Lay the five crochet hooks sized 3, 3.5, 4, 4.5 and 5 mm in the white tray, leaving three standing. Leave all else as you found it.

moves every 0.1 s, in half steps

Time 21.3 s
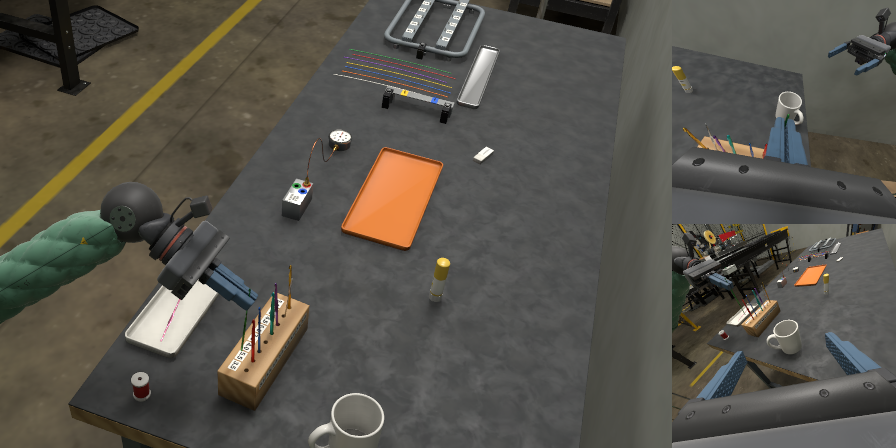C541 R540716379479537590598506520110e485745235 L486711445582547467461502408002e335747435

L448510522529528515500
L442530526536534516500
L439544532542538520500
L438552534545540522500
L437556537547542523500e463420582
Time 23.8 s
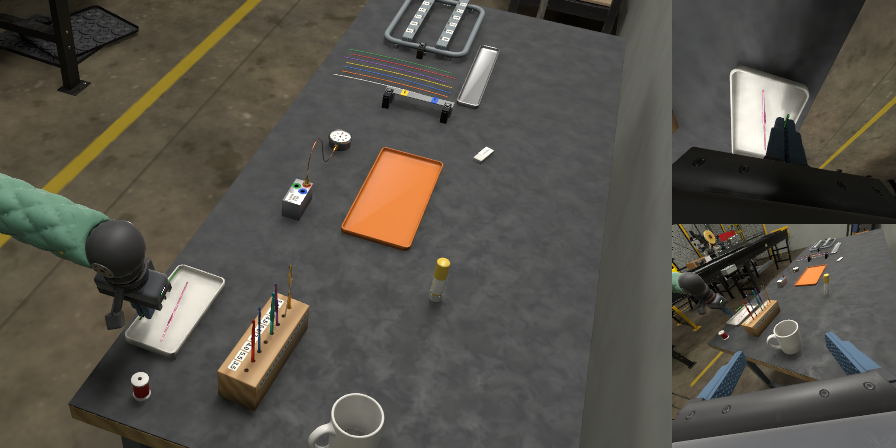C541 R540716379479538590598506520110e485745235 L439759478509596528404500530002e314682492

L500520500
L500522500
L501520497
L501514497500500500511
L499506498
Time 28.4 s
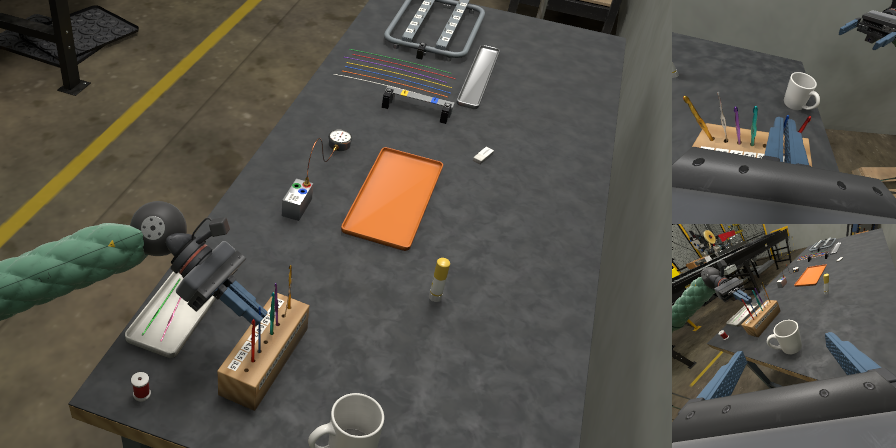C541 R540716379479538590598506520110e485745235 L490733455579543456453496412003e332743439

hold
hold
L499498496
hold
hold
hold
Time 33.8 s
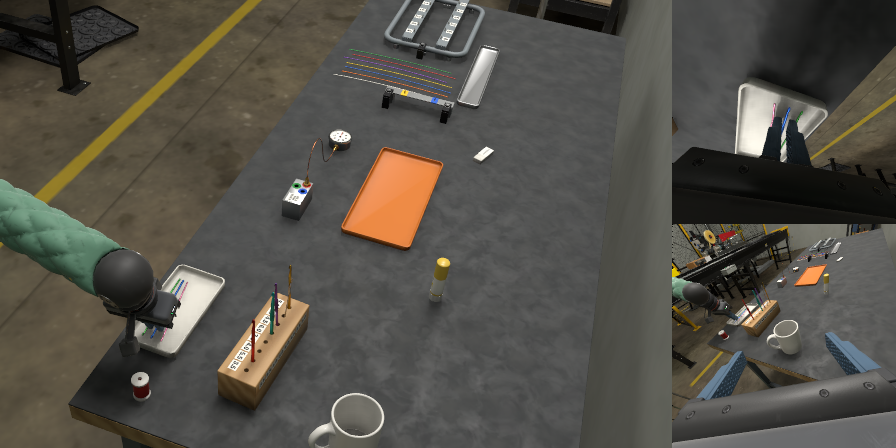C541 R540716379479538590598506520110e485745235 L443764476509592539403500523008e323683498

L504456494479484489500e474494486
L509448490461474483500e455506466
L517444489453468477500
L528446489452466475500
L541450491452466475500
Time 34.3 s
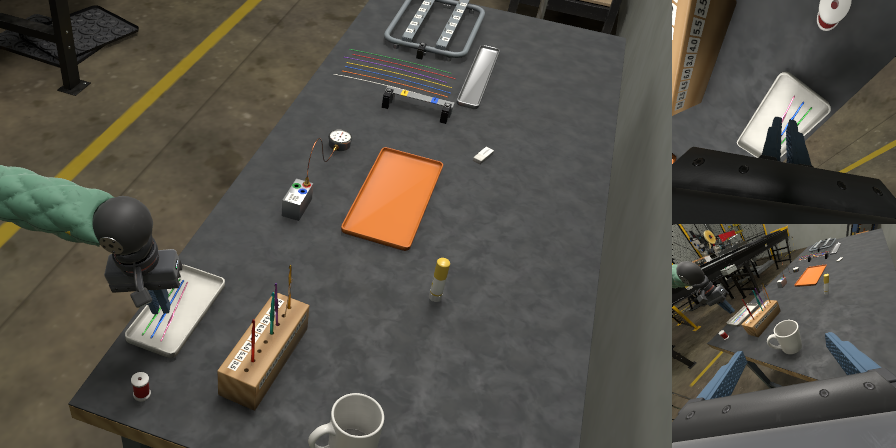C541 R540716378479538590598505520110e485745234 L447750474520598509402520496008e312687488

L549456494451468478500
L555464494451468478500
L558466495450466476500
L560464494452466475500
L558464495453468477500
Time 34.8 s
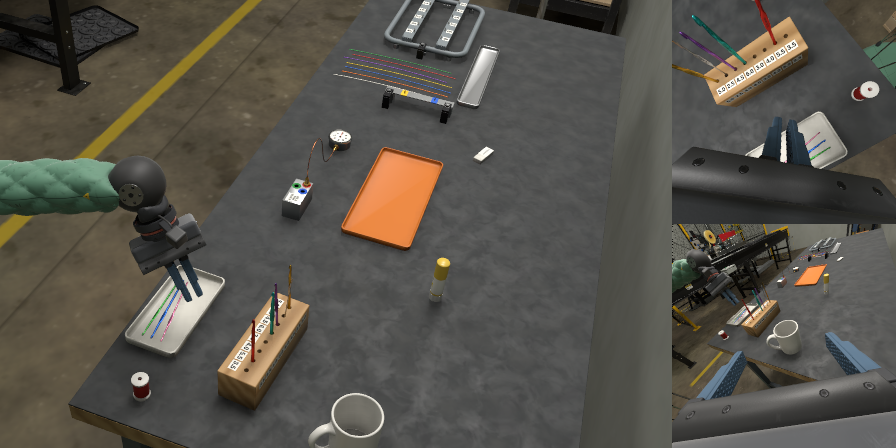C541 R540716379479538590598506520110e485745235 L460741474540589477414528458008e314704477

L559464497452468475500
L559464497452466475500e534584444
L559464499453466477500e539586440
L558464501453468477500
L551466500458472480500
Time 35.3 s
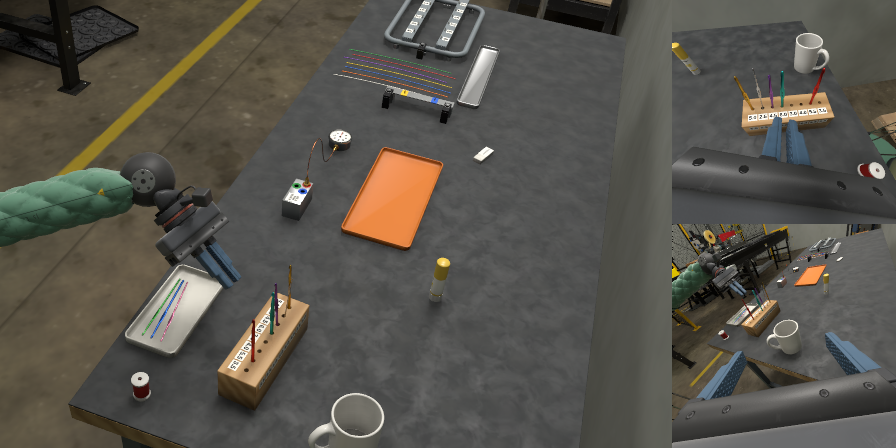C541 R540716379479538590598505520110e485745235 L479731474569559458440514421008e322725462

L539472502466476483500
L528478500476482488500
L515486499486490492500
L506492498494496496500
hold
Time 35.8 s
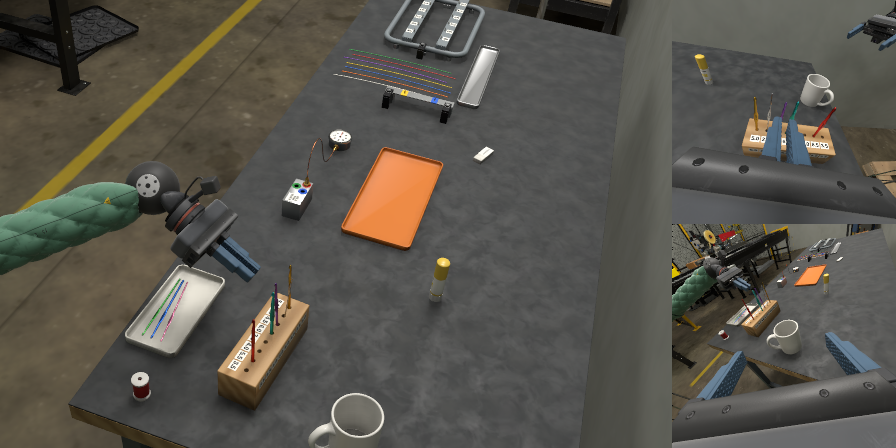C541 R540716379479538590598506520110e485745235 L486727474580543458453502412008e328734453

hold
L507502495
L514506491
L524512484
L532518482
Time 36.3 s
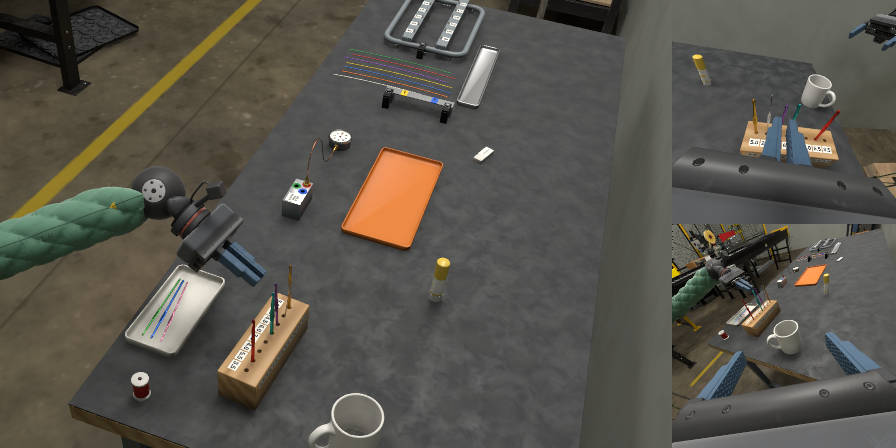C541 R540716379479538590598506520110e485745235 L488728473580543458453502412008e330735453

L532516482
L526510484
L520508486
L514506491
L506502493
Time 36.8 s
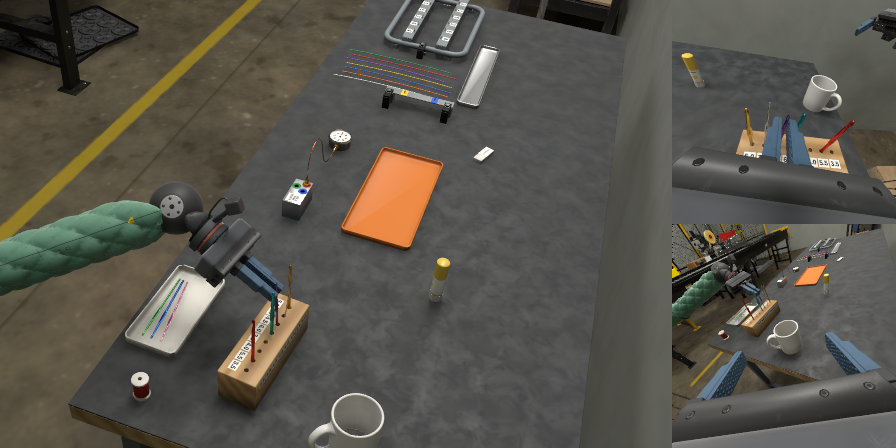C541 R540716379479538590598506520110e485745235 L496733469580543458453503412008e335738454

hold
hold
L497496499500498500492
hold
hold
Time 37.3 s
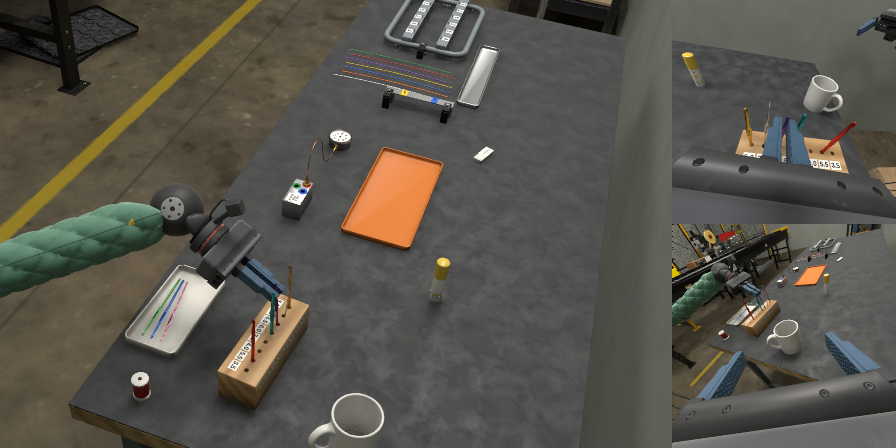C541 R540716379479538590598506520110e485745235 L496733469580543459453502412003e335738453

hold
L499498498
hold
hold
L499484498
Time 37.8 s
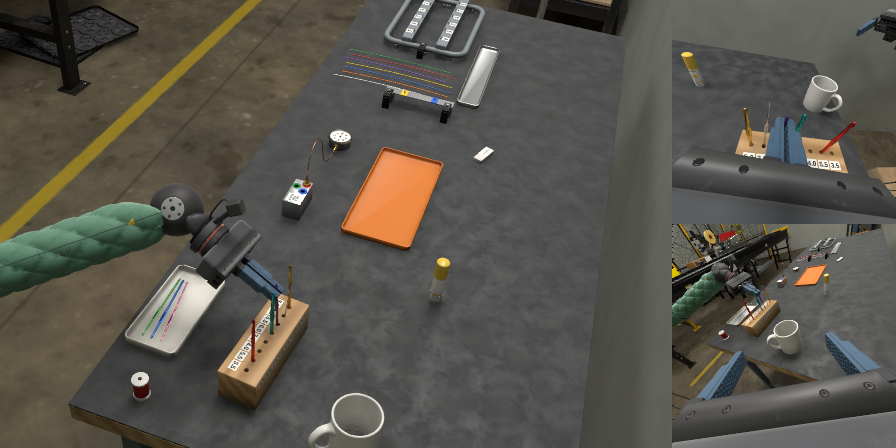C541 R540716379479538590598506520110e485745235 L496733469580543459453502412003e336738453

L499468498
L497446497e512494519
L497430497e514492525
L496426495e516488530
L495432498502502499500
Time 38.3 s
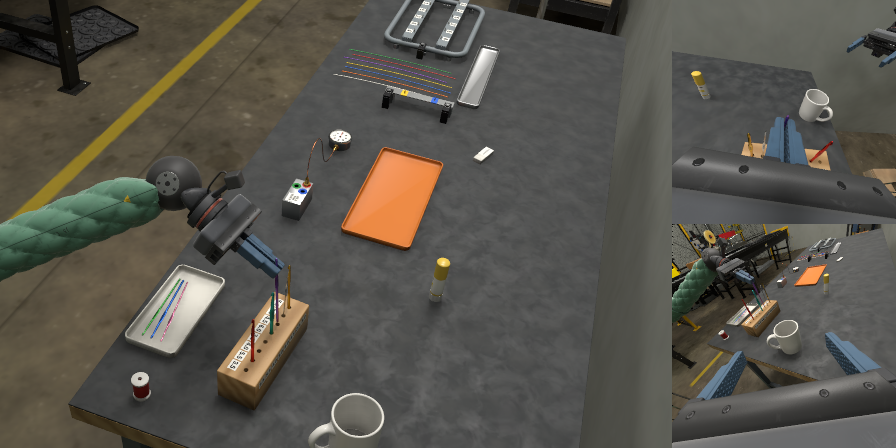C541 R540716379479538590598506520110e485745235 L496719469580543459454502411003e337736459

L487444501507506502500
L478452504515512505500
L461476510526518512500
L449504511534524517500
L443528507539528519500
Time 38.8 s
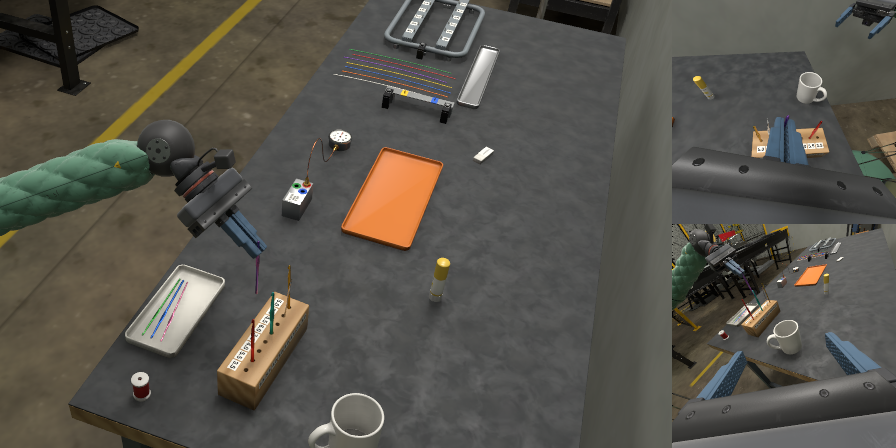C541 R540716379479538590598506520110e485745235 L488712471571557458442514420003e333724472

L441542503545530522500
L442552499547530523500
L440558499548532525500
L440560499548534525500
L442558500550534524500
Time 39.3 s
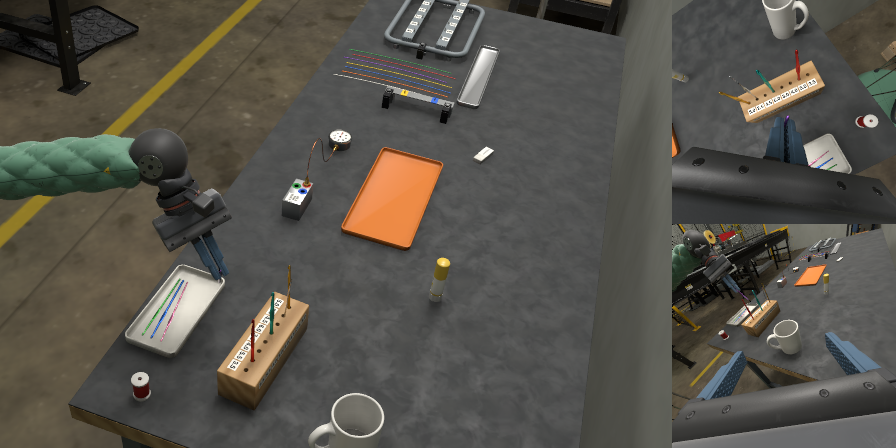C541 R540716379479538590598506520110e485745235 L471728472542587475415528455003e324704485

L442558499550534524500
L442554500550532524500
L442554500550534524500e507434547
L445554502550534524500
L450554504547532523500
